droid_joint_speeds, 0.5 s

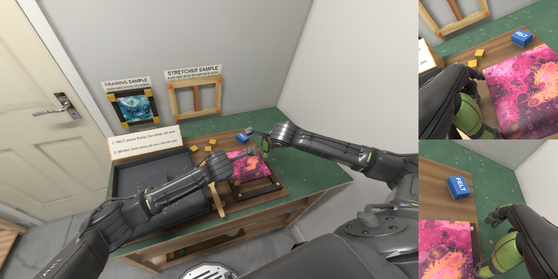R joints 26 74 -39 117 35 -77 79, 438 -418 904, 0 0 -100, 79 -61 0, 74, tips 14 2 124, 24 92 126, 6 92 126, -10 40 66, -22 39 59. L joints 52 -10 -78 85 16 -80 89, 418 -230 897, -3 -33 -94, -100 6 1, 71, tips 11 11 122, 16 -107 123, 6 -44 74, -10 -40 67, -21 -39 60. Torso joints 456. Base. Camera 99 -33 1428, 66 -25 -71, -35 -94 0

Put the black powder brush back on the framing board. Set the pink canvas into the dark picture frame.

[-0.16, 0.02, -0.06, -0.16, -0.13, 0.27, 0.07, 0.10, 0.001, -0.001, -0.002, 0.000, 0.000, 0.000, 0.000, 0.000, 0.000, 0.000, 0.000, 0.000, 0.000, 0.000, 0.000, 0.11, -0.11, -0.33, -0.30, 0.09, 0.27, 0.26, 0.30, -0.007, -0.001, 0.001, -0.002, 0.000, -0.001, 0.000, 0.000, 0.000, 0.000, 0.000, 0.000, 0.000, 0.000, 0.000, 0.001, 0.000, 0.000, 0.000]
